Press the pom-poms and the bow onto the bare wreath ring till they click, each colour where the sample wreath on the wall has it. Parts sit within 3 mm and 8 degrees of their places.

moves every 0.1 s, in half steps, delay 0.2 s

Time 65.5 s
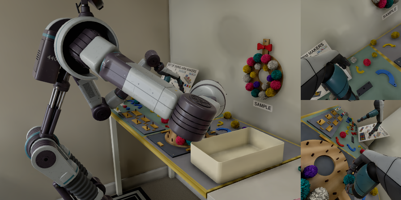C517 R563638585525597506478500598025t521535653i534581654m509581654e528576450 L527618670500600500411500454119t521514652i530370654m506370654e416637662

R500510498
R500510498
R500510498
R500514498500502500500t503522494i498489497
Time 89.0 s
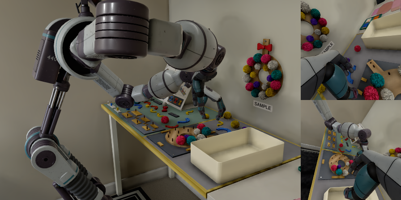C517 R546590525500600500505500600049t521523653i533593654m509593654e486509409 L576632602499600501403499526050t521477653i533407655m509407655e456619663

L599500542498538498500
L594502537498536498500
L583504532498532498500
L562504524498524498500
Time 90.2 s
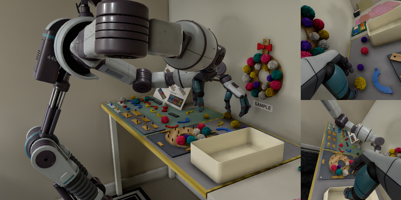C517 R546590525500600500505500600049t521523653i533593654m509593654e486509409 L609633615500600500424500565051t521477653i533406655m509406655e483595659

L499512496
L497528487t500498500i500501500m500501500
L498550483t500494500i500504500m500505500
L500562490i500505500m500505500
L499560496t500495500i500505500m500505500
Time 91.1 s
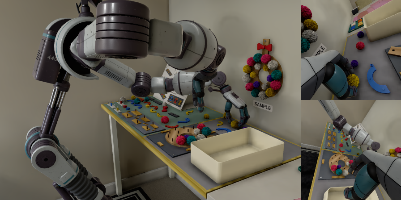C517 R546590525500600500505500600049t521523653i533593654m509593654e486509409 L609647612500600500424500565037t521470653i533413655m509413655e481600655

Lt501484496i499505498m499506497
Lt502476493i499509497m499510496
Li499510497
Li499511497m500510497
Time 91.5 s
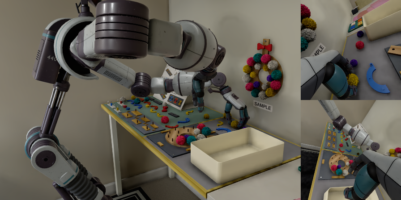C517 R546590525500600500505500600049t521523653i533593654m509593654e486509409 L609648612500600500424500565033t521469653i534415655m509415654e481600655

L498488500t502481495m500510497
L498470500
L495452497500496500500t501482495i499510498m499510497e498490520
L485444493500490500500
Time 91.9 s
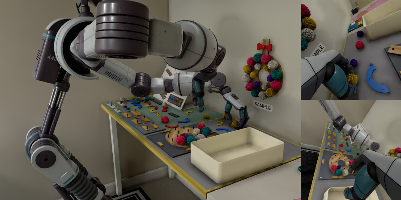C517 R546590525500600500505500600049t521523653i533593654m509593654e486509409 L608647612500600500424500565027t522464652i533417654m509417653e481600655

L465446484500480500500
L445450472500470500500t501481495i499510498
L430468464500464500500
L423482461500464500500
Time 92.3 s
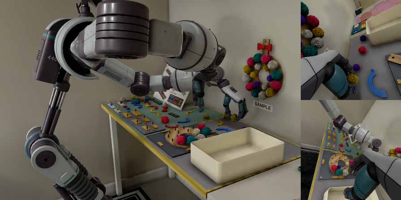C517 R546590525500600500505500600049t521523653i533593654m509593654e486509409 L605636610500600500419500558025t522464652i533418654m509419653e478600660

L419496460500464500500
L419500458500464502500
L419504458500464502500
L419502458502464502500
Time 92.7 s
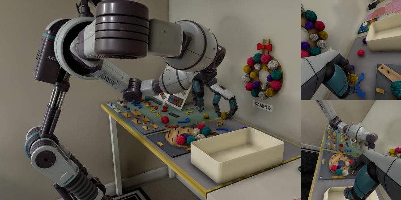C517 R546590525500600500505500600049t521523653i533593654m509593654e486509409 L589631602501600500406501535024t522463652i533418654m509418653e467611662

L417502457502464502500
L417500457502464500500
L417504457502464500500
L419504458502464502500e472534459
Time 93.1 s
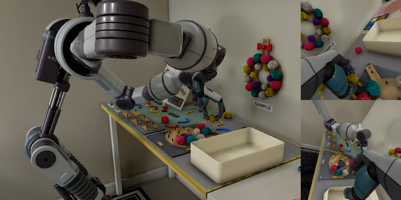C517 R546590525500600500505500600049t521523653i533593654m509593654e486509409 L571631594501600499400501508024t522463652i533418654m509418653e457621657

L420502456502464502500t500482495m500510497e475530456
L420502456502464502500e476530450
L418502455502464502500e477530446
L419502458502464502500
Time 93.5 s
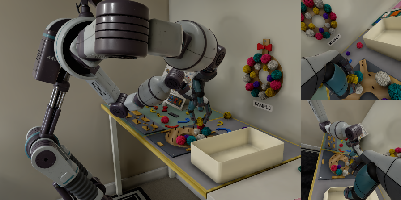C517 R546590525500600500505500600049t521523653i533593654m509593654e486509409 L553631585501600499402501480024t522463652i533419654m509418654e449630649

L432502465502470502500
L449504472503478505500
L462504477503484505500
L466506478502486502500e469524436
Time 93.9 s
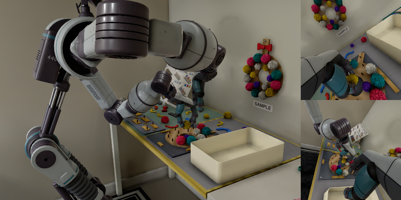C517 R546590525500600500505500600049t521523653i533593654m509593654e486509409 L537631577502600499410501456024t522463652i533419654m509419654e443636638

L460510477502482502500e429544384
L445520472502476502500e403546356
L443528469502474500500e411532382
L462532479504480501500e446516445
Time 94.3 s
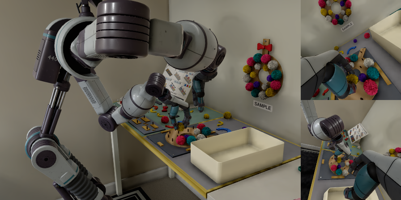C517 R546590525500600500505500600049t521523653i533593654m509593654e486509409 L529632573500600499417500445024t522463652i533419654m509419654e435642623

L483530492504490501500e478506489
L498518500e493502503
Le500500502
L500500498
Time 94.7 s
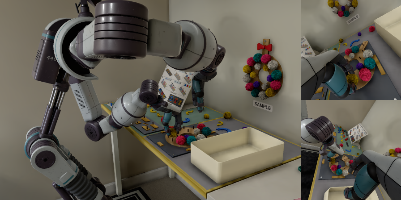C517 R546590525500600500505500600049t521523653i533593654m509593654e486509409 L520638568500600500426500433025t521464652i533419654m509419654e422646608

hold
hold
Lt500477493i499511497
L502502502t501470490i499514496m499514495
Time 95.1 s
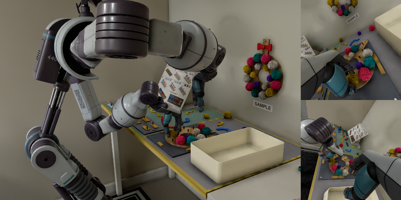C517 R546590525500600500505500600049t521523653i533593654m509593654e486509409 L520639568500600500426500433027t521466653i533418654m509418654e422646609

L501504504i498514495m499515494e502500511
L500508502t502474492i498512496m499513495e502500517
L500510502t502478494i498510497m499511496e504500517
L500510500e503500515
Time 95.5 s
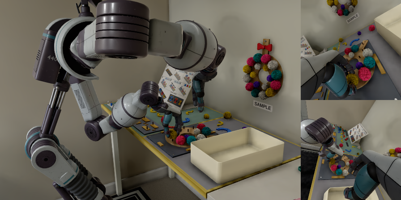C517 R546590525500600500505500600049t521523653i533593654m509593654e486509409 L520639569500600500426500433029t520466653i534418655m509417655e422646609

L500510500m500512496e505500515
L500510498e505498515
L500510500e503498515
L500510500e500498510
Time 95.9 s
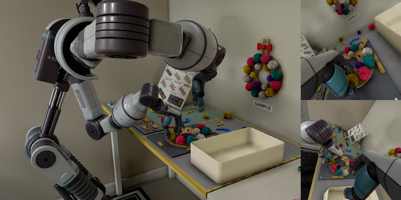C517 R546590525500600500505500600049t521523653i533593654m509593654e486509409 L520641569500600500426500433031t520468653i534416655m508416655e423646613

L498512498498500500500e497502505
L498510498
L498514498t503473492i498514496m500513495
L500516498t503470490i498516495m500515494
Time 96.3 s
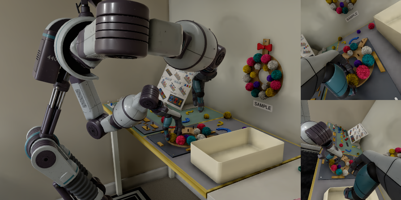C517 R546590525500600500505500600049t521523653i533593654m509593654e486509409 L520643569500600500426500433032t520468653i534416655m509416655e423646615

L500520500t504467489i498517495m500517494
L500524498e485504495
L500528498m499516494e476506487
L502502500e502500502
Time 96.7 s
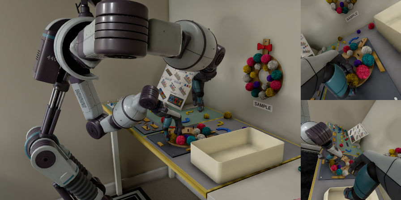C517 R545590525500600500505500600049t521523653i533593654m509593654e486509409 L520644569501600500426500433032t520468653i534416654m509416654e423646616

L500500498
hold
L500502500
hold
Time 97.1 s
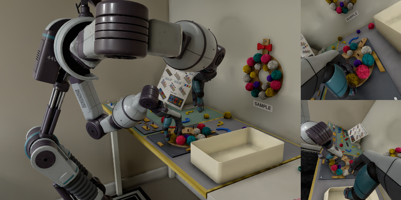C517 R546590525500600500505500600049t521523653i533593654m509593654e486509409 L520644568500600500426500433032t520468653i535416654m509416654e423646615

hold
Lt503473492i498513497m500513496
Lt501489498i499505499m500505499
Lt500501500i500499500m499500500
Lm500499500
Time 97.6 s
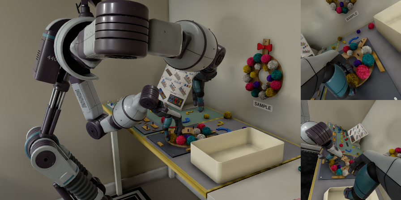C517 R546590525500600500505500600049t521523653i533593654m509593654e486509409 L520643569500600500426500433032t520468653i535416655m509416654e423646615

L498504498
Lt501500500i500499500m500499500
Lt500502500i500498500m500498500
L500502500t500505500i500496500m500496500
Li500496500m500496500
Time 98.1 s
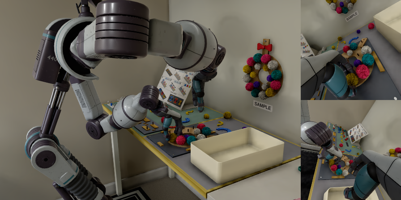C517 R546590525500600500505500600049t521523653i533593654m509593654e486509409 L520644568500600500426500433037t520470653i535413655m508413655e422646615

Li500498500
L500496500t501500500i499501500m501500500
L500482500i499501500e502500482
L500464502e497500458
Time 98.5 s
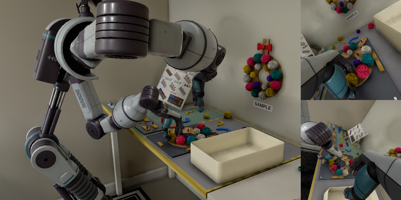C517 R546590525500600500505500600049t521523653i533593654m509593654e486509409 L520644568500600500426500433045t520475653i535409655m508409655e422646615

L498448518e489500448
L497444542500498498500t501499500i500501500m500502500e487500458
L496458575t501500500m500501500e488504508
L497480600501498496500t501493499i499504499m500503499e490504557
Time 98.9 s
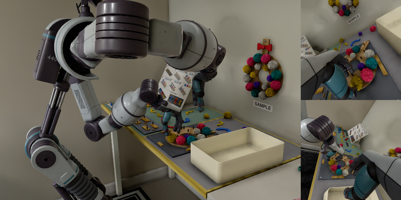C517 R546590525500600500505500600049t521523653i533593654m509593654e486509409 L520635571500600499426500433043t521474653i534410655m509410655e421646608

L496492614501496496500t500499500i500501500m500501500e481504578
L496498614501496496500e472504574
L494500611501498496500t500492499i500504500m500504499e467502568
L494500609501498496500t500501500i500501500m500501500e469498583
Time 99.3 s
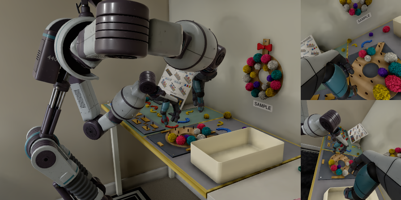C517 R546590525500600500505500600049t521523653i533593654m509593654e486509409 L519631593503600499427502431038t522471653i534413654m509412654e418647616

L494500611501496496500t500498500i500501500m500501500e471494588
L496500614501496494500t500503501i500499500m500499501e464492578
L496500612i500499500e461492567
L494498611501498496500e460494544
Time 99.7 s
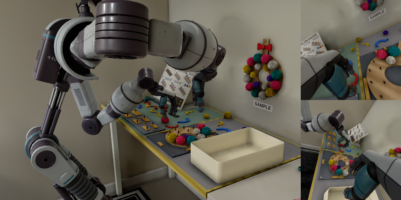C517 R546590525500600500505500600049t521523653i533593654m509593654e486509409 L518631616506600499429504430035t521469653i534414654m509414654e412647633

L494498609501498494500e458496534
L494502609501496494500e458492542
L494500611
L494500613501498496500
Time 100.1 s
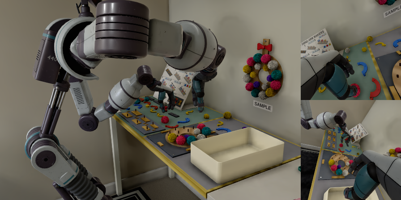C517 R546590525500600500505500600049t521523653i533593654m509593654e486509409 L517631640509600499430506429037t521471653i534413654m509414655e403646644

L494502611501496494500
L494500611
L494500609501498496500e468480550
L496500612501496494500e468478550
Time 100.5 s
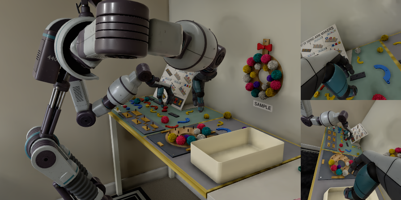C517 R546590525500600500505500600049t521523653i533593654m509593654e486509409 L516631665512599500432508427037t521471653i534413654m509414655e395642654

L494500611501496494500
L494500611
L494500611501498496500
L494500609501496494500
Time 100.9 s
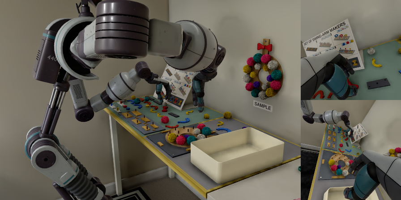C517 R546590525500600500505500600049t521523653i533593654m509593654e486509409 L515631688515599500433510426037t521471653i534413654m509414655e390638665

L494502603501496494500
L496506593
L497510571503498497500
L496514544
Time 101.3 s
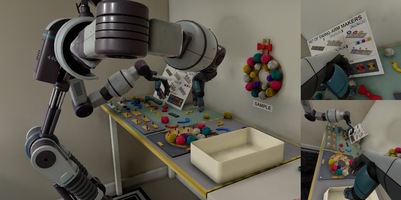C517 R546590525500600500505500600049t521523653i533593654m509593654e486509409 L514632712518598500435512425037t521471653i534413654m509414655e386634672

L498510520
hold
hold
hold
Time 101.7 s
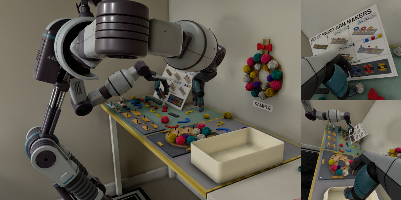C517 R546590525500600500505500600049t521523653i533593654m509593654e486509409 L514634720519598501436514425037t521471653i534413654m509414655e384632675

L505518495
L510538492t500498500i500501500m500502500
L510556494t500494500i500504500m500505500e490510481
L505562497m500505500e486510481
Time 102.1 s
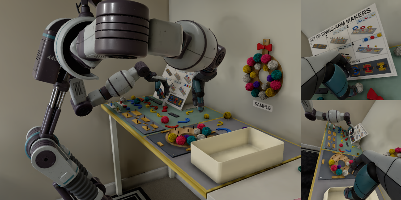C517 R546590525500600500505500600049t521523653i533593654m509593654e486509409 L515636719519598502436514425037t521471653i534413654m509414655e384632674

L500554498t500495500i500504500m500506500e487510483
L500538498t500496500i500504500m500506500e491508486
L500518500t500496500i500504500m500506500e495502493
Lt500501500i500504500m500501500e497500497
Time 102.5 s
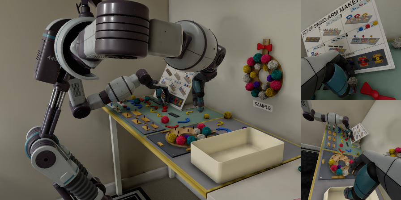C517 R546590525500600500505500600049t521523653i533593654m509593654e486509409 L516648719519598501436514425024t522464653i534418654m509420655e382635671

Li500505500m500500499
Lt500497499i500501500m500503499
Lt500492498m499505499
Lt500488498i499502499m499506499
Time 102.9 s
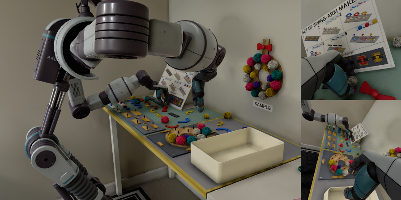C517 R546590525500600500505500600049t521523653i533593654m509593654e486509409 L516649719520598502436514425022t522465653i534422655m509422654e382635670

L500500500t500488497i499504498
L500486500m500506498
L501466496
L503438484500504500500t500494499i500503500m500505498
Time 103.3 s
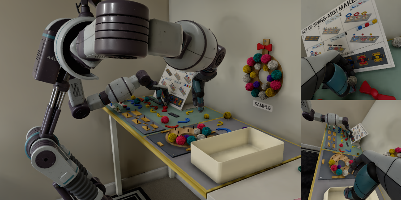C517 R546590525500600500505500600049t521523653i533593654m509593654e486509409 L516649719519598502436514425018t522461653i533422654m509423655e382635670

L503426466500508500500
L505434440500514500500t500493498
L507456413498518500500t500491498i499503499
L508478399498520502500m500505498
